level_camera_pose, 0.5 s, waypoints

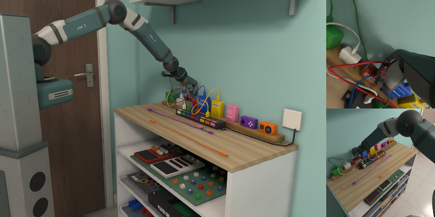R 148 298 1430, 13 99 9, 81 -16 56, 1, tips 16 36 107, 18 58 110, 6 45 63. Base. Camera 376, 0 24 97, 100 -1 0
R537574607513599509581484556001t500500500i500500500m500500500 B500500500

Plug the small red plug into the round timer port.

R537574607513599508581485556000t505525482i506475479
